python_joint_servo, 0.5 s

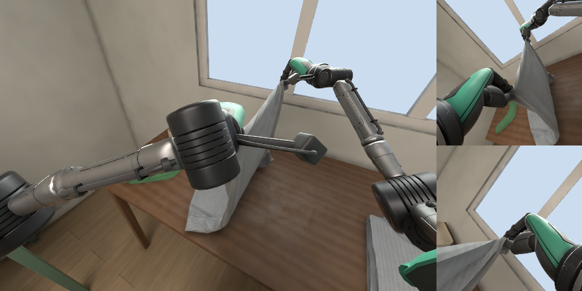R joints 47 39 -13 73 44 -37 -3, 710 -410 1261, 67 1 -74, 74 1 67, 0, tips 17 38 125, 21 52 126, 5 49 126, -12 47 121, -28 49 109. L joints 70 13 -68 128 20 -101 67, 376 -109 1261, 40 -15 -90, -85 32 -43, 0, tips 15 -45 123, 22 -51 126, 4 -48 125, -13 -47 122, -28 -49 110. Torso joints 420. Base. Head -12 38. Camera 87 -18 1492, 77 -16 -62, -21 -98 0
right.servo_j([0.826, 0.689, -0.220, 1.283, 0.764, -0.653, -0.047])
right.gripper.move(0.000)
right.move_thumb(0.017, 0.038, 0.125)
right.move_index(0.021, 0.052, 0.126)
right.move_middle(0.005, 0.049, 0.126)
right.move_ring(-0.012, 0.047, 0.121)
right.move_little(-0.028, 0.049, 0.109)
left.servo_j([1.229, 0.221, -1.195, 2.227, 0.342, -1.759, 1.175])
left.gripper.move(0.000)
left.move_thumb(0.015, -0.045, 0.123)
left.move_index(0.022, -0.051, 0.126)
left.move_middle(0.004, -0.048, 0.125)
left.move_ring(-0.013, -0.047, 0.122)
left.move_little(-0.028, -0.049, 0.110)
torso.move(0.420)
base.move(0.000, 0.000, 0.000)
head.move(-0.210, 0.664)

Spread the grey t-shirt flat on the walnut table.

right.servo_j([0.823, 0.693, -0.204, 1.309, 0.757, -0.660, -0.040])
right.move_thumb(0.022, 0.082, 0.098)
right.move_index(0.018, 0.024, 0.112)
right.move_middle(0.005, 0.036, 0.118)
left.servo_j([1.161, 0.181, -1.150, 2.239, 0.269, -1.797, 1.101])
left.move_thumb(0.021, -0.082, 0.099)
left.move_index(0.018, -0.025, 0.112)
left.move_middle(0.005, -0.036, 0.119)
torso.move(0.369)
